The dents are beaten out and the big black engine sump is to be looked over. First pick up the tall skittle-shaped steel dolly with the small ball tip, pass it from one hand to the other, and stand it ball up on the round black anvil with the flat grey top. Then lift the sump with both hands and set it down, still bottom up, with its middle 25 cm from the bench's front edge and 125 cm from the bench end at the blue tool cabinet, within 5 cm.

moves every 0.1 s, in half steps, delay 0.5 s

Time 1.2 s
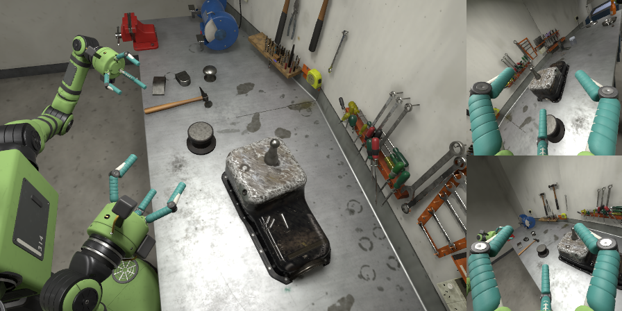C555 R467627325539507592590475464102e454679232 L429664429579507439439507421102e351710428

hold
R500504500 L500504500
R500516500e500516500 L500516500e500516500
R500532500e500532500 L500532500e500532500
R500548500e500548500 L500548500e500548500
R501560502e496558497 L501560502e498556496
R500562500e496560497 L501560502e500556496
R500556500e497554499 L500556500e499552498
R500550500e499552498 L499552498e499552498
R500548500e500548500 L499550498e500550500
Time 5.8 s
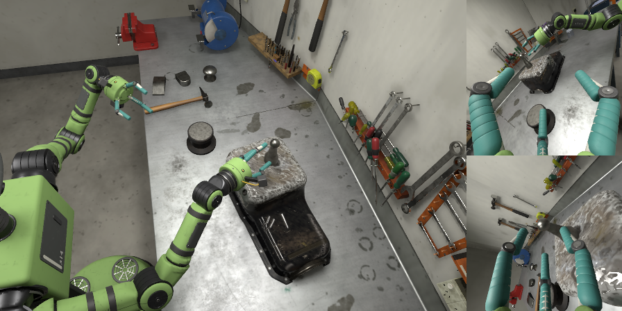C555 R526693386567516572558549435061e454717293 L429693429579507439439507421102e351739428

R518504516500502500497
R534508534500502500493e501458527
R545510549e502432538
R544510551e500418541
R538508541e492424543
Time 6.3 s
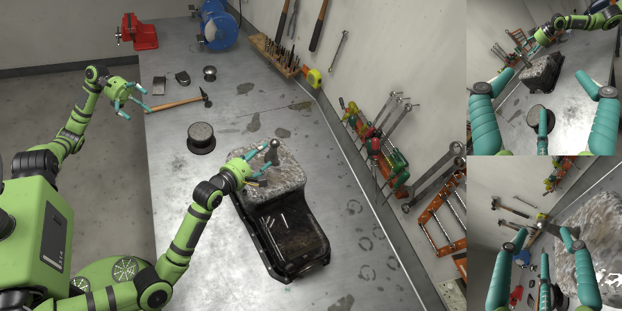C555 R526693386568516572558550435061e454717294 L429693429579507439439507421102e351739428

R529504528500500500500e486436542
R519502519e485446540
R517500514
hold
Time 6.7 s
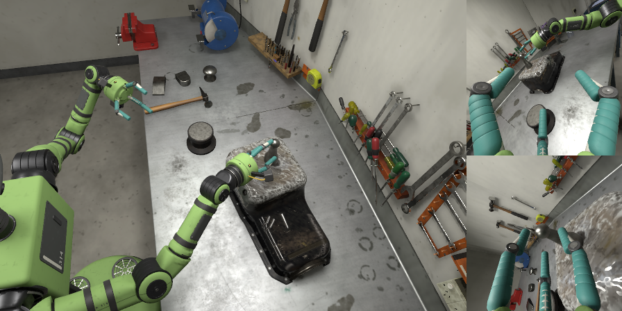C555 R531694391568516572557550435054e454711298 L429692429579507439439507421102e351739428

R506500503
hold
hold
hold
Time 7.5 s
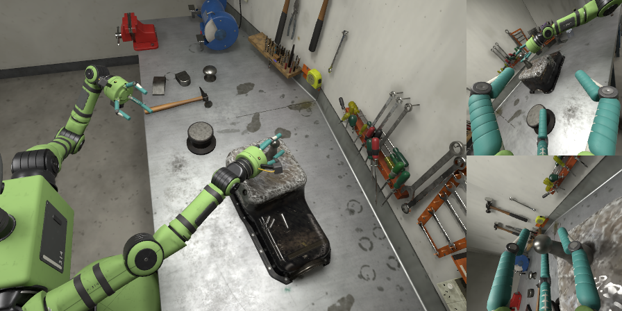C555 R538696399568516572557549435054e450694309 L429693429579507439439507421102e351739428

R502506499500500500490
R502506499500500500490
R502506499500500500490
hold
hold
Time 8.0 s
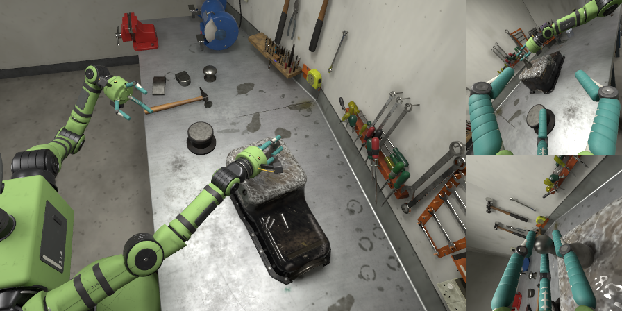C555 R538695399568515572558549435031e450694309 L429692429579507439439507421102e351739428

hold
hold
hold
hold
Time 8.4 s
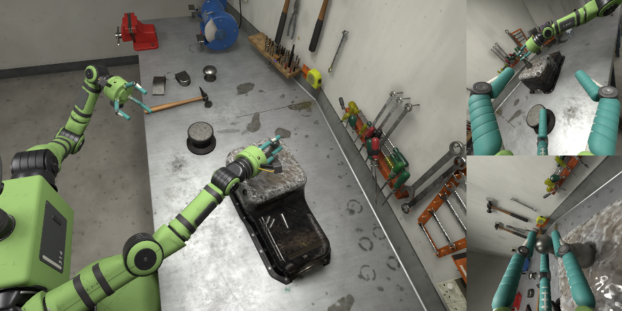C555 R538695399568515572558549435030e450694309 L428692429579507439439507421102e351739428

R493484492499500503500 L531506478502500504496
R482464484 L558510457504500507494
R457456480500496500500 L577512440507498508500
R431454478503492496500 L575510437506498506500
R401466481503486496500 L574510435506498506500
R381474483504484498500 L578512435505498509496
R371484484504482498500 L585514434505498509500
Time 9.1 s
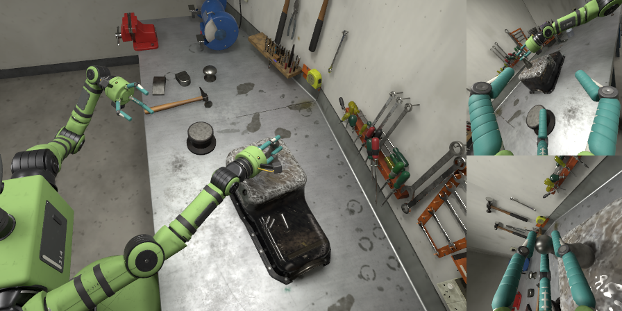C555 R537695398568517571557549434030e450695308 L431693428579508439439506421100e351739428

R366492480504482498500 L588514432505498509500
R364490476503484496500e503548451 L589514429507498508500
R363488474503484496500 L587514430507498508496
R373488476504486498500 L581512435507498508500e568466516
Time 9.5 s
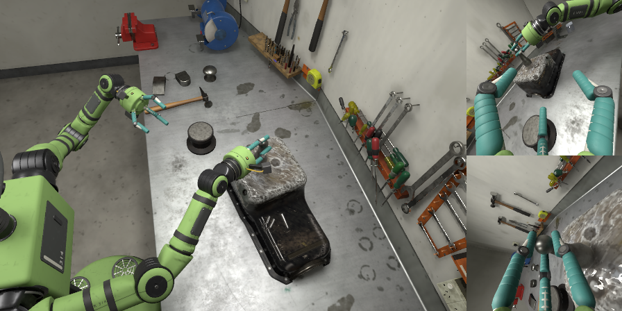C555 R525690394564518574560549437030e456703296 L446695417579514440439506421094e354736431

R389490481504488498500 L571510446504498507500e568482504
R422490486504492498500 L551508461503498505500
L527504478
R485490497
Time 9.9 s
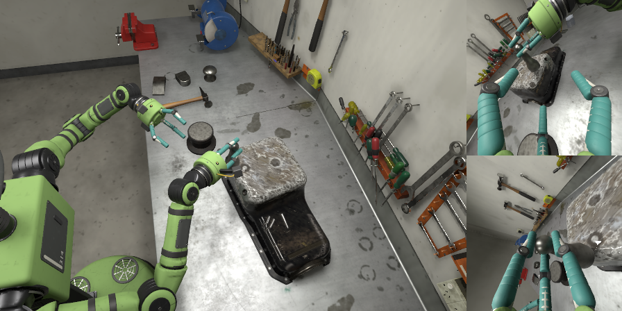C555 R502690390557517580565549443030e457714286 L462698404578521441439505421090e360729436

hold
hold
hold
hold
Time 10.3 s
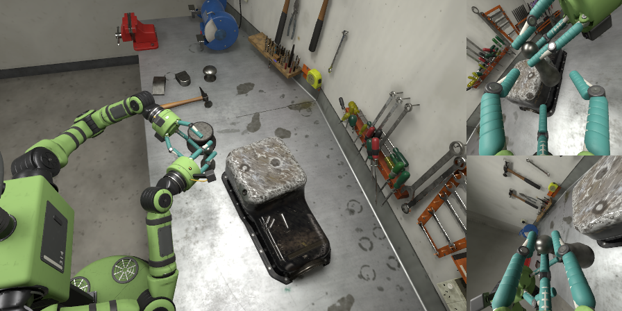C555 R485690387552517584569550447030e457720282 L474700395577526442439505421088e372725437

R496492497
R495490498
hold
L496498497
hold
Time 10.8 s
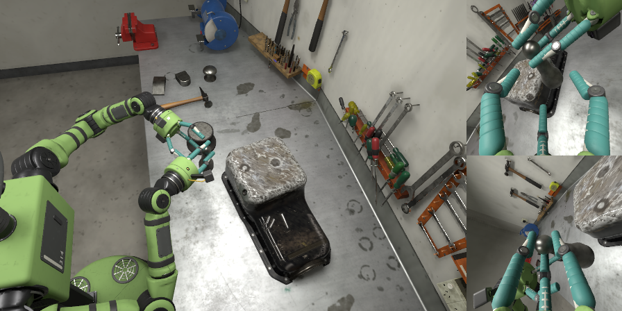C555 R484689387552516584569550448030e457720281 L475700395577526442439505421088e373725437

hold
hold
R497496499 L519506485
L540514469
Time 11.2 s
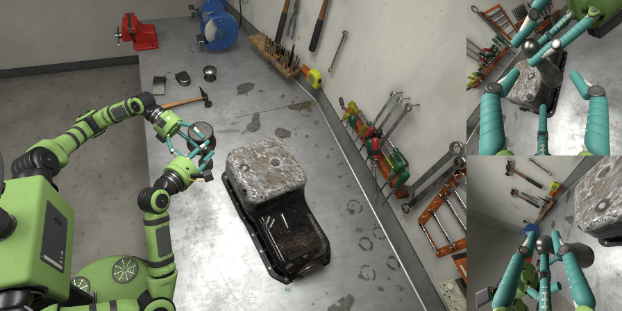C555 R484688387552516584570550448030e457720282 L475700395577526442439505421088e373725437

L557518458
L555516459502500499492
L538506470508502493500
L519498481512504489476
L506492490517504486500
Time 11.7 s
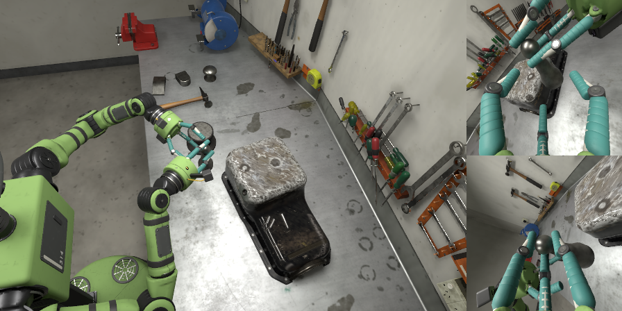C555 R483688387552516584570549448030e457720282 L476701394577526442439505421088e374725437

L501492493517504486500
L500492496513504491500
hold
hold
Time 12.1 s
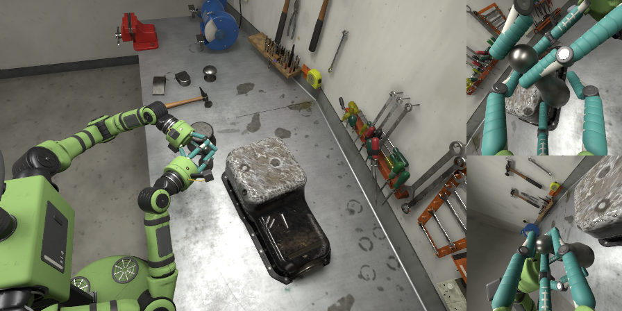C555 R484689387552516584569550448030e457720282 L486703387577526442439508422077e384727433

L496498497499500498460
L496498497499500498460
L497498499500500500460
L496502497503502501460
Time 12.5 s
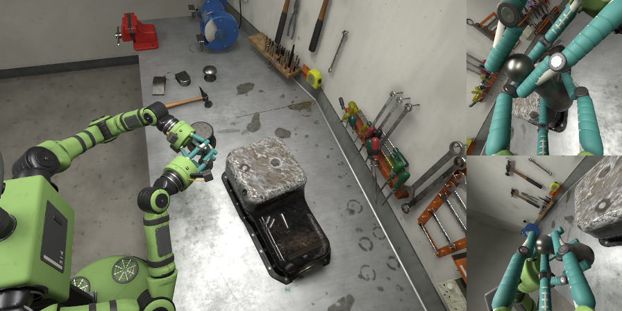C555 R484688387552516584570549448030e457720282 L486702386578526443438519424064e386727433

L498502496502502499490
L496502497502502499490
L495502496500500500490
hold
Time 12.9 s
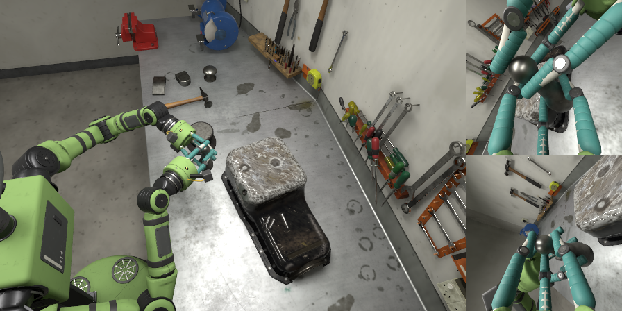C555 R483689387552517584569550448031e457720282 L486702387578525443438520424053e386727433

hold
hold
hold
hold
R499492498502500499510
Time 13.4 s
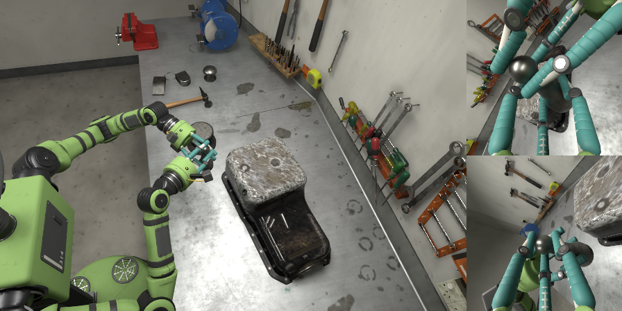C555 R483689387552516584569550448030e457720282 L486702387578526443438520424052e386727433

R495490491
R478484464
R468492433498500501495 L498490501
R485496410497500499500
R520508403493500499492 L497494504500498500500
R552522408490498499500e505498400 L493506538502486499500
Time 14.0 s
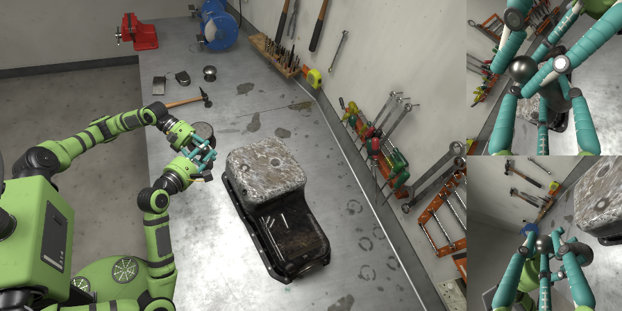C555 R483689387552517584569549448032e457720282 L486702387578526443438520424052e386727433

R572530415488498500496e502492399 L487522577502474499500
R580532420488498500500 L480532609502464499500
R581530422490500499496 L476536620501458497500
R582528421490500499500 L476534623502456499500
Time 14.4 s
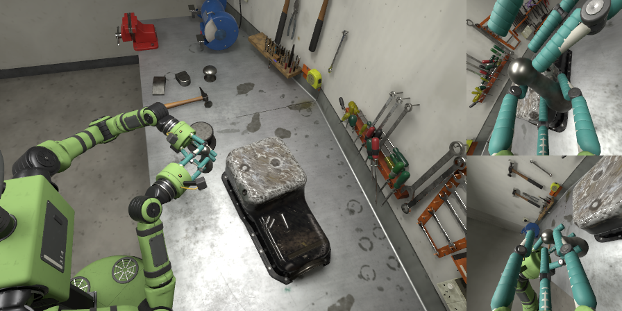C555 R480686377552516584570549448036e458721275 L486703386578526443438520424051e385727433

R583530418490500499496 L477536622502456499500
R586530419490498499500 L479534621502458499500e442516493
R586534424487498498495 L479538621502458499500e464552472
R589538438487500498500 L479540616502464499500e483574457
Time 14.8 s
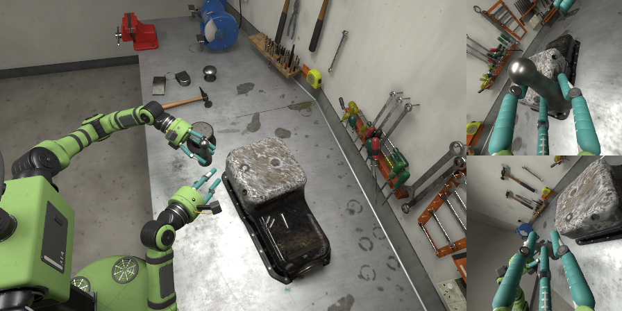C555 R491691361551521583571545445028e458720258 L485706397585526454448521417051e377727436

R593546454487500498496 L479546612500470500500e485562460
R596554480486500496500 L480552602500480500500e480536477
R594560506485498497500 L482554589e478514489
R586564533485498497500 L485548569e483508493
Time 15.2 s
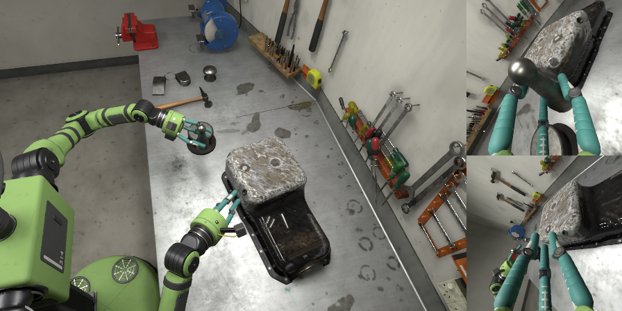C555 R507696348551525582571541443020e456718245 L480714419594526478472522407051e363726437

R581562552485500497496 L488538550e488504495
R573564563485500497500 L493528524e493506495
R569560565486500496495 L496522509500498500500e494506494
R563556561487500498500 L498514501
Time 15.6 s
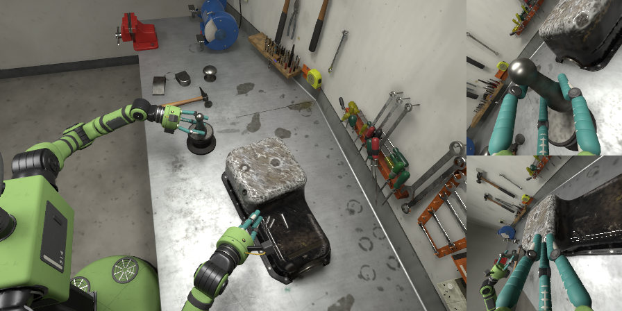C555 R524704339551531580572535441010e456715242 L477722439597526496490523403051e359737431

R553550555490500499500
R533534539493500499500
R514518522
R504504507497502499500 L499514498
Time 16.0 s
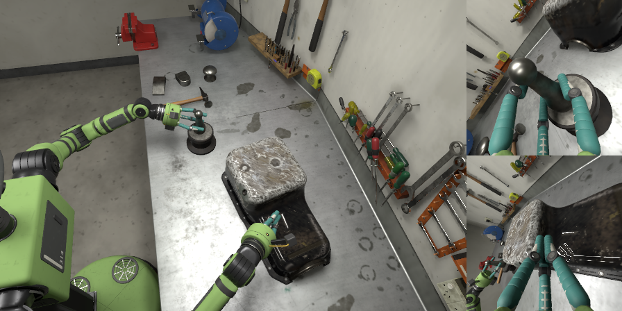C555 R539715347550538578574529439002e460713257 L475730450597525497492523403051e356738430

hold
hold
hold
hold
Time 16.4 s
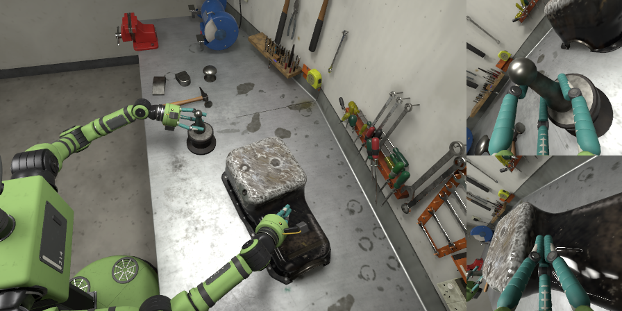C555 R549724356550542576574524438002e461708276 L475730450597524498493522403051e356738429

R501500502
L500512500502502504515
L500508500
L499500503496500502529
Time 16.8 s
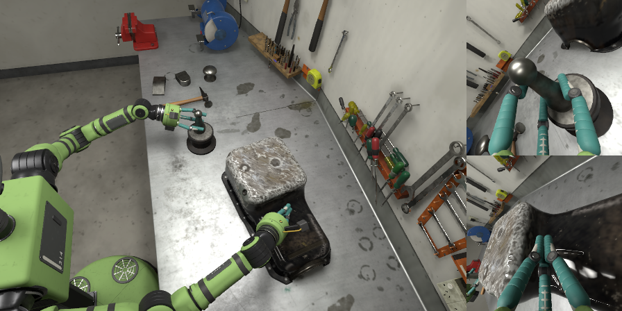C555 R549725357551542575574523437002e461708278 L475730450597524499493522403051e356738429

L498488505491498500500
L481482506487496500500
L447474508
L423466496496500502494
L413456479503504505500
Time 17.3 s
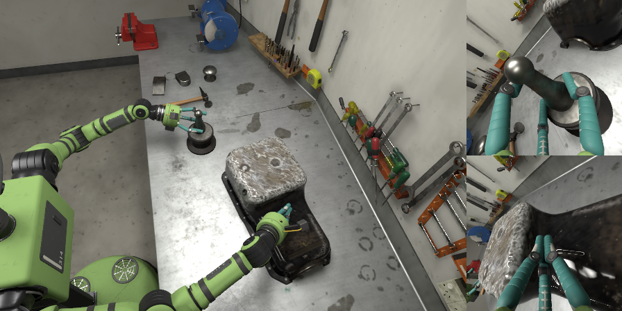C555 R549725357551543575574523437002e461708278 L475731450597525498492522403070e356738429

L434452449506506511477
L470450420510510518500
L507454400511514521474
L530458392513516525500
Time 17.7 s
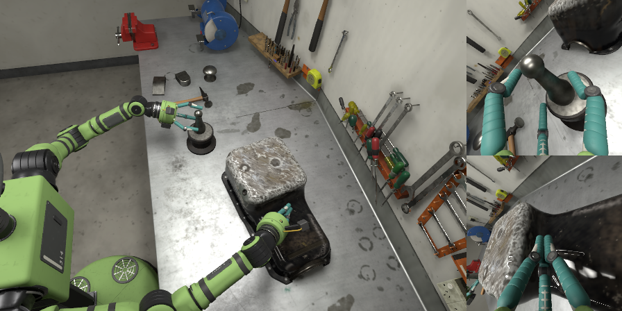C555 R549725357551542575574523437002e461708278 L471728451597525498494516401083e354738430

L540470406512516526476e551410556
L547482431511512521500e566434542
L553494455510510518500e583466523
L561500469510510518490e596490509
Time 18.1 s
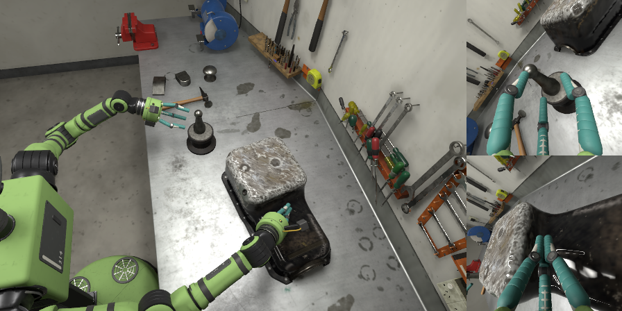C555 R549724357551542575574523437002e461708278 L459718441595532495489519403057e345735430

L574508478510512518500e619510492
L589514484510514518492e630518479
L602520488511514519500
L611524490511514519494
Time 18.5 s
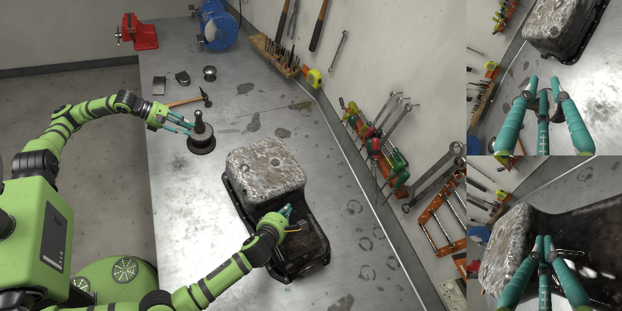C555 R549725357551542575574523437002e461708278 L467714426588546491478524406025e353721439

L613532493511512519500
L611542499509510516500
L609552507507506510500
L603560514
